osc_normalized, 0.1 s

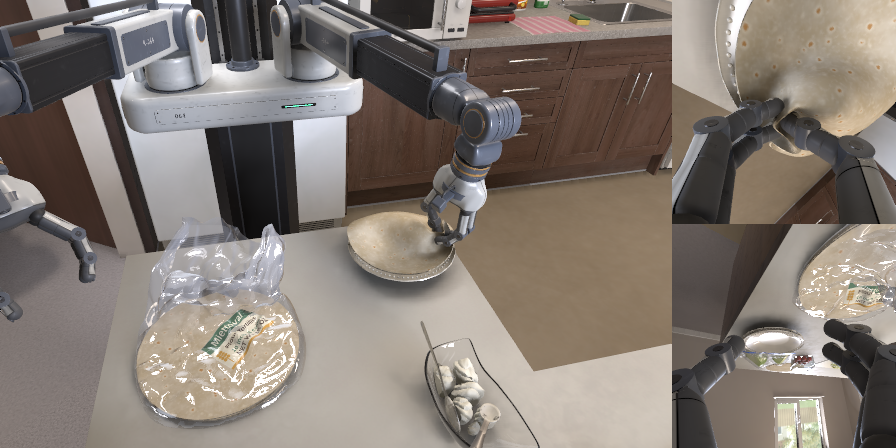R 763 -285 1082, 50 35 -79, -57 82 1, 70, tips 0 -44 145, 12 43 147, -12 43 147. L 624 308 967, -18 -11 -98, -81 -55 21, 0, tips 0 5 142, 12 -8 145, -12 -7 145. Camera 1248 -25 1496, -78 17 -60, 21 98 0

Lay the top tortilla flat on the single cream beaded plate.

[0.000, 0.000, 0.000, 0.000, 0.000, 0.000, -0.12, 0.000, 0.000, 0.000, 0.000, 0.000, 0.000, 0.000, 0.000, 0.000, 0.000, 0.000, 0.000, 0.000, 0.000, 0.000, 1.00, 0.000, 0.000, 0.000, 0.000, 0.000, 0.000, 0.000, 0.000, 0.000]
